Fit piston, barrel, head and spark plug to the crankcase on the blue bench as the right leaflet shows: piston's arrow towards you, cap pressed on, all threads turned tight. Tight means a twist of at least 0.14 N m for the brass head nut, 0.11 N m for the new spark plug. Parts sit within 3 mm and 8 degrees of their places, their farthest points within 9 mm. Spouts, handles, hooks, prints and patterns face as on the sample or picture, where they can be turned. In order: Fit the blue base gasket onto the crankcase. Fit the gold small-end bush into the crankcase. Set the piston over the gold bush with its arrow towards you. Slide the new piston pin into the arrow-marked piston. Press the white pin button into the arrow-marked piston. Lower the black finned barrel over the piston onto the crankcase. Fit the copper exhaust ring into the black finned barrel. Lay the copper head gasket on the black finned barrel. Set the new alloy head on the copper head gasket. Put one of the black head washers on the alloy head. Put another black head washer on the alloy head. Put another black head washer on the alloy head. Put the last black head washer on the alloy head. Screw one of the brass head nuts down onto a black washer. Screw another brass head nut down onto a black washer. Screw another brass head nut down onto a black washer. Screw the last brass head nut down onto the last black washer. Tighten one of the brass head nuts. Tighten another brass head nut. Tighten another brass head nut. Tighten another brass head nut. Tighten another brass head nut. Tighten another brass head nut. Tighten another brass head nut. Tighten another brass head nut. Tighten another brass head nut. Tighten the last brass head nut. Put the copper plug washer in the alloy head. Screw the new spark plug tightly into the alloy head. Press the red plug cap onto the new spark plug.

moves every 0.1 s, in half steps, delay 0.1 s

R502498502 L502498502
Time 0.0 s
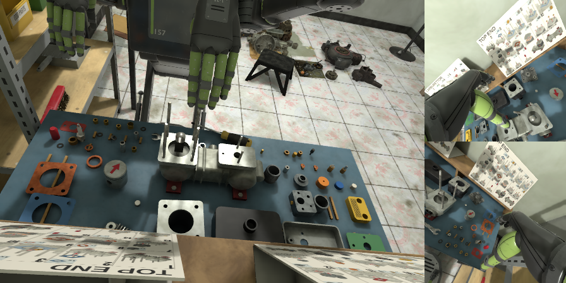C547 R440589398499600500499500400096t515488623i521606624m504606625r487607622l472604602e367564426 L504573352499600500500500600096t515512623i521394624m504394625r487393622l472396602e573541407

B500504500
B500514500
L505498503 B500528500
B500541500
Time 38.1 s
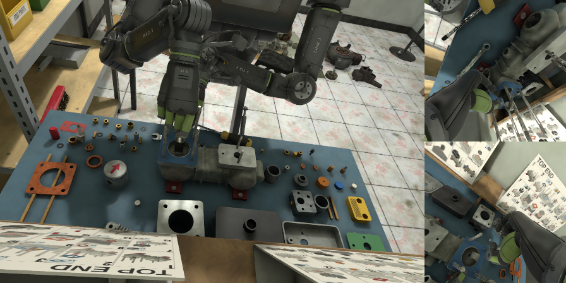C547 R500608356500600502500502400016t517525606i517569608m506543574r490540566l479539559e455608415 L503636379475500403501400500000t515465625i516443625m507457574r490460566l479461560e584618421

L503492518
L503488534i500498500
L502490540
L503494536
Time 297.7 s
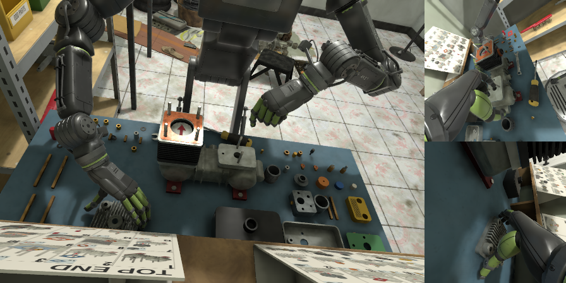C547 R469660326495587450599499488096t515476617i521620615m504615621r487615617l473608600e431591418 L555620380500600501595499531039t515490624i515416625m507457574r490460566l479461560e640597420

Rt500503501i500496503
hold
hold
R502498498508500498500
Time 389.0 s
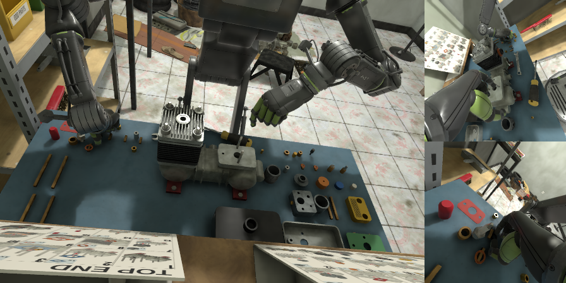C547 R443665389500600502492498600004t517533607i518560608m506544574r490540566l479539560e423582421 L556620381500600501595499531039t515490624i515416625m507457574r490460566l479461560e640598420

R502500502r500500497
R500490502t501503499i501496499m500500497r500500497l501500497
R500478502t500503499m500500497r500500497
R502466502m500500497r500500497l500500498
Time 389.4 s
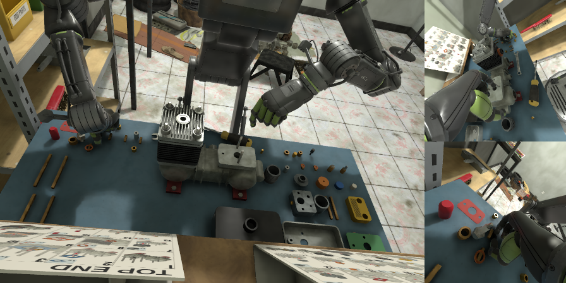C547 R443664388501600502492498600004t518533606i519560608m506544570r490540562l479539556e422581422 L555620380500600501595499531039t515490624i515416625m507457574r490460566l479461560e640598420

R502470502
R500484502i500496498m500500497r500501497l500501498
hold
hold
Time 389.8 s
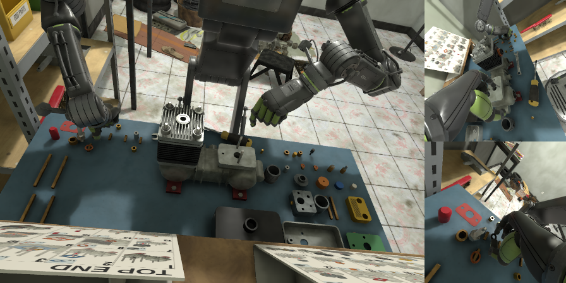C547 R443660389501600502492498600004t518533606i518560608m506544567r491540559l479540554e421579422 L555620380500600501595499531039t515490624i515416625m507457574r490460566l479461560e640598420

R511468504500504500500t500502499i500497499m500501498r499501499l500501499
R520440508500512500500m500501500r499502500l500501500
R523432516500526500500m500500501r500501501l500500501e479470516
R525438524500540500500m500499502e476470523
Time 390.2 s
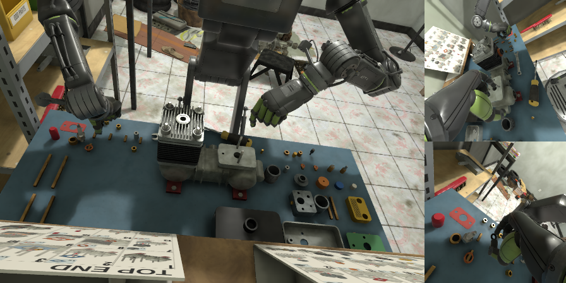C547 R445652390501600502498498600004t518533606i518560608m506544566r490542559l478541553e419577423 L555620380500600501595499531039t515490624i515416625m507457574r490460566l479461560e640598420

R528442527500550500500r500500501
R533444524500556500500i501497498m500500501
R538446517500558500500t500503498i501496498m500501500
R543448510500558498500t500504498i501495498m500501499r500500499l500500499
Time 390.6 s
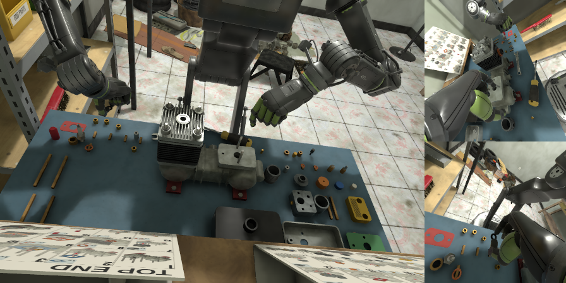C547 R453638395501600501541498591004t518533606i518559608m507544567r490542560l478540554e412570432 L555620380500600501595499531039t515490624i515416625m507457574r490460566l479461560e640598420

R549452501500558498500m500500498r500501498
R554456493500558500500m500500498l500501499
R555456491500556500500
R555456489500556498500l501501499
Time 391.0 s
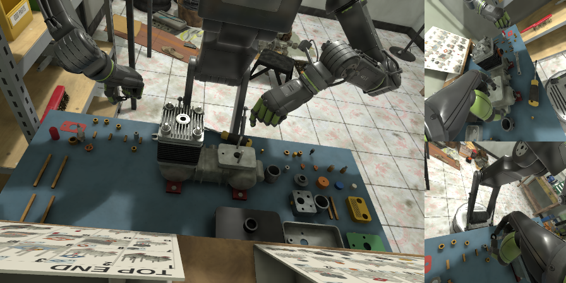C547 R464628394501600501575498566004t518533606i518559608m507544565r490542558l478541553e409566437 L555620380500600501595499531039t515490624i515416625m507457574r490460566l479461560e640598420

R557456489500558498500
R557456489500558500500
R557456489500558500500e493482514
R555456489500558498500e494480511
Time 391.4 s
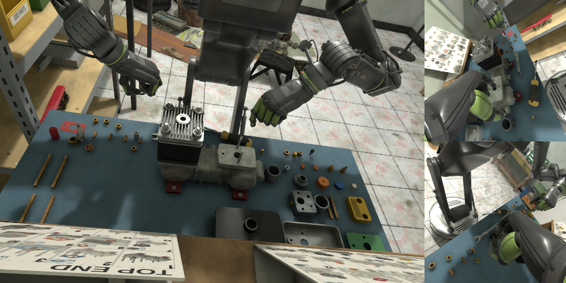C547 R476619392502600500596498528004t518533606i518559608m507544565r490542558l479542552e407563440 L555620380500600501595499531039t515490624i515416625m507457574r490460566l479461560e640597420

R555456489500558498500e497486507
R557456489500556500500e498492500
R557456487500558500500i501496498e500488492
R557458487500558498500t500502499m500500501l500499501e507496482
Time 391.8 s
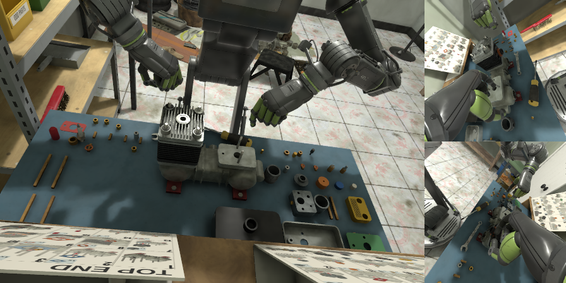C547 R488610389501600499599499484004t518533606i518559608m507544565r490542558l479542552e407560440 L555620380500600501595499531039t515490624i515416625m507457574r490460566l479461560e640598420

R555464481500558498500i500497498m500500502r500499501e512502469
R554472475500558500500r500499502l500499502
R553480467500558500500m500500502
R550488462500558500500
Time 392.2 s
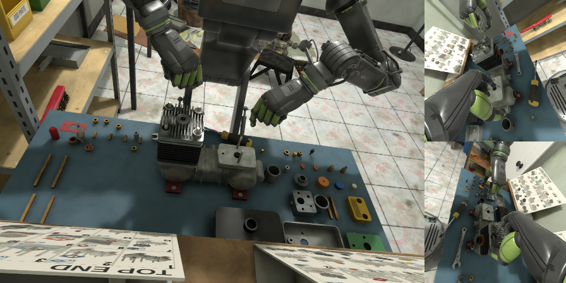C547 R499604384501600499583499444004t518533607i518559608m507544567r490541560l478540554e411562431 L555620380500600501595499531039t515490624i515416625m507457574r490460566l479461560e640598420

R545494461500552500500
R538502464500544498500
R528518474500532498500
R516530487498520500500
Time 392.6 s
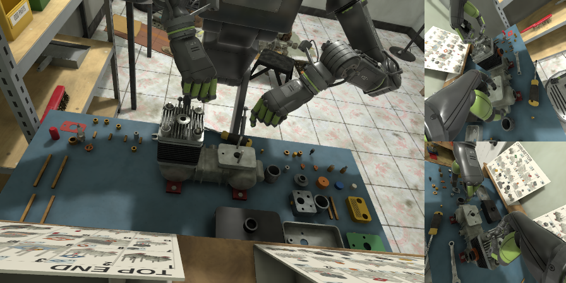C547 R507604376501600498562498422004t518533607i518559608m507544568r490542560l478540554e418565420 L555620380500600501595499531039t515490624i515416625m507457574r490460566l479461560e640598420

R507522495498510500500
hold
hold
R501498504
hold
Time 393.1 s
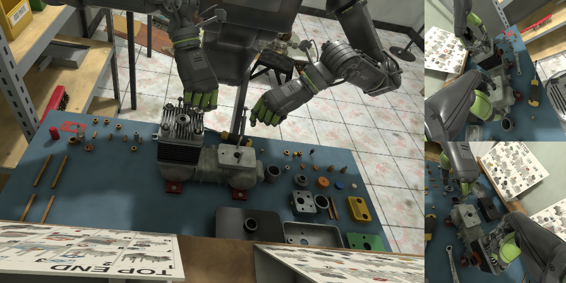C547 R509608375501600498557497418004t518533607i518559608m507544568r490542560l478540554e420569417 L555620380500600501595499531039t515490624i515416625m507457574r490460566l479461560e640598420

R498504500505500495500
R496508499508500490500
R496504499506500491500
hold
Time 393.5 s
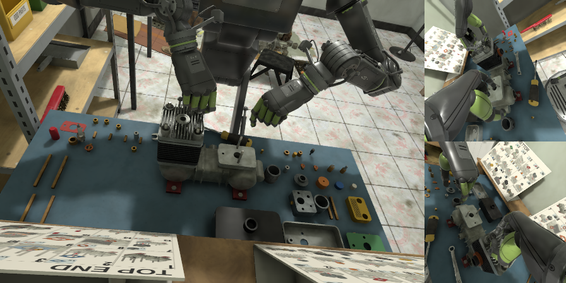C547 R508610374506600502557498418004t518533607i518559608m507544568r490542560l478540554e419569418 L556620380500600501595499531039t515490624i515416625m507457574r490460566l479461560e640598420

hold
R500498502
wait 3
R499500504
hold
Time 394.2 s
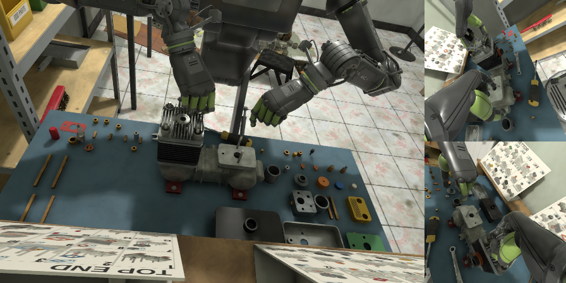C547 R508610374507600502557498418004t518533607i518559608m507544568r490542560l478540554e419569420 L555620380500600501595499531039t515490624i515416625m507457574r490460566l479461560e640598420

hold
hold
R502496500
hold
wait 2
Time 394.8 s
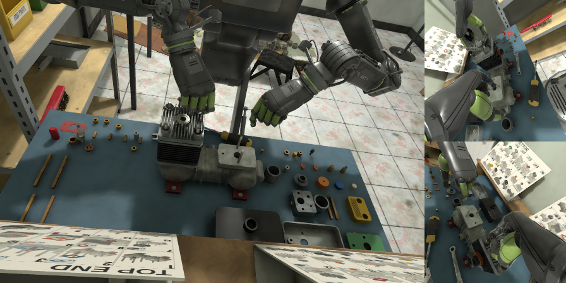C547 R508610374507600502557498418004t518533607i518559608m507544568r490542560l478540554e419569419 L555620380500600501595499531039t515490624i515416625m507457574r490460566l479461560e640598420

R502504502
R500510502
R501514504
R500514502
R500510502
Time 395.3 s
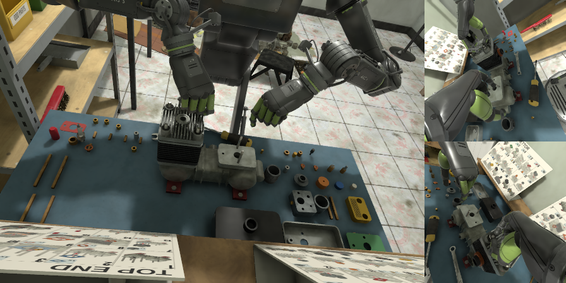C547 R508612374507600502557498418004t517533607i518559608m507544568r490542560l478540554e419571420 L555620380500600501595499531039t515490624i515416625m507457574r490460566l479461560e640598420

hold
hold
hold
Rt500501499i500499500
Rt501500500i500499500
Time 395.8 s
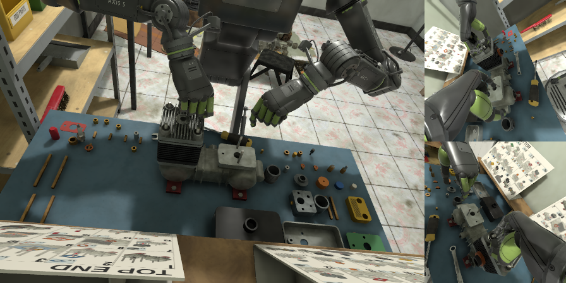C547 R508613374507600502557498418004t517533606i518559608m507544568r490542560l478540554e419571420 L555620380500600501595499531039t515490624i515416625m507457574r490460566l479461560e640598420

Rt500498500i500502500
Rt500495501i500504500
Rt499494501i499507500m500500502r500500502l500500501
Rt499496500i499506500m500499504l500500502
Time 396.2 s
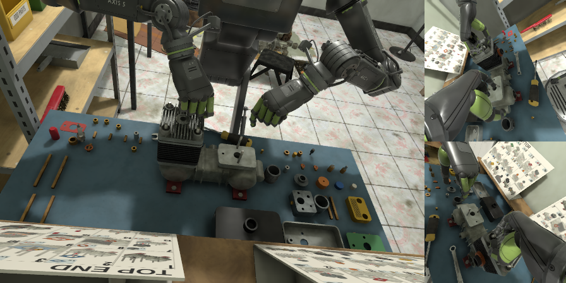C547 R508613374507600502557498418007t518531607i518561608m507544568r490542560l478540554e419571420 L555620380500600501595499531039t515490624i515416625m507457574r490460566l479461560e640598420

Rm500499505r500500503l500500503
Rt500500499l500500502
R502490502m500500502r500500502l500500502
R502474502r500500502
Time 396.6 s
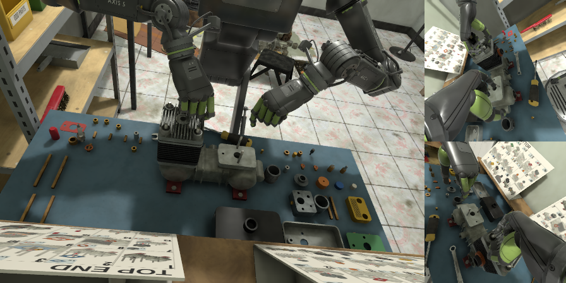C547 R508613374507600502557498418013t517527606i517567608m507543573r490541563l478540557e419571420 L555620380500600501595499531039t515490624i515416625m507457574r490460566l479461560e640598420

R500464502502500498500m500500501
R500464502r500499501l501499501
R500474502500500500500r500499501
R500486502
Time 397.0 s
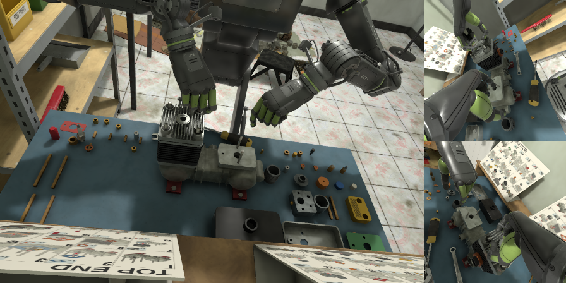C547 R508606374508600503557498418013t517527606i517567608m507543574r490541565l479540559e419568419 L555620380500600501595499531039t515490624i515416625m507457574r490460566l479461560e640598420

hold
R500498502
hold
Rt501499501i500501502
Rt501494509i498509511
Rt501480517i497523517
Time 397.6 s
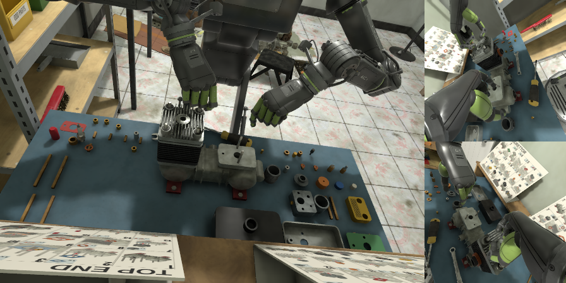C547 R508606374507600503557498418015t518526607i517568610m507543574r490540566l479539559e419568419 L555620380500600501595499531039t515490624i515416625m507457574r490460566l479461560e640598420

Rt500469515i498530512
Rt498471507i500523504
Rt497482500i501514498
Rt498492499
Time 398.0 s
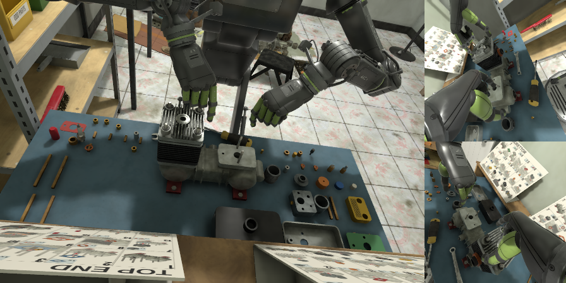C547 R508606374507600503557498418065t517493624i514602625m506543574r490540566l479539559e419568419 L555620380500600501595499531039t515490624i515416625m507457574r490460566l479461560e640598420

hold
hold
hold
hold
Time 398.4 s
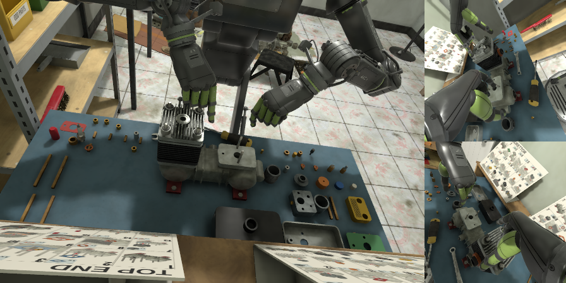C547 R508606374507600503557498418069t515488623i515601625m506543574r490540566l479539559e419568419 L555620380500600501595499531039t515490624i515416625m507457574r490460566l479461560e640598420

hold
hold
Rt500499500
hold
hold
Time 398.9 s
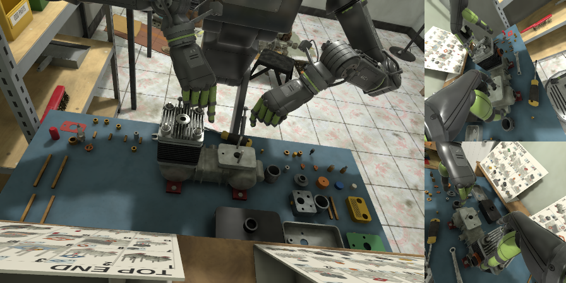C547 R508606374507600503557498418070t515488623i515601625m506543574r490540566l479539559e419568419 L555620380500600501595499531039t515490624i515416625m507457574r490460566l479461560e640598420

R496496503t500502500i500499500
R473482507500498500500t500513501i500489500
R445468511498494502500t500514502
R423464513498492502500t500513501i500492499
